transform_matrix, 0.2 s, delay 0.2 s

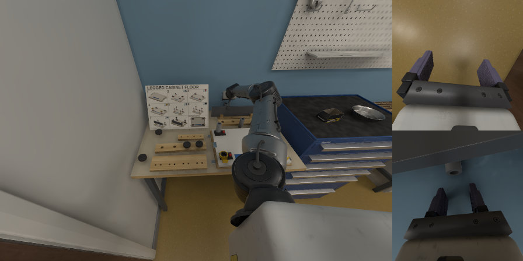R 12 -1007 966, 10 -70 -71, 99 14 0, 46. L 77 361 392, -31 44 -84, 93 31 -19, 94. Base. Head -85 44. Camera 167 -82 1490, 6 -72 -69, -100 -9 0
right matrix: -0.098 0.991 0.096 0.012 0.705 0.137 -0.695 -1.007 -0.702 -0.001 -0.712 0.966; gripper: 0.046
left matrix: -0.181 0.932 -0.313 0.077 0.845 0.310 0.435 0.361 0.503 -0.186 -0.844 0.392; gripper: 0.094
base: 0.000 0.000 0.000
head: -1.482 0.768

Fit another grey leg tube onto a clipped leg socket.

right matrix: -0.097 0.991 0.097 0.012 0.699 0.137 -0.702 -1.004 -0.708 0.000 -0.706 0.942
head: -1.480 0.769
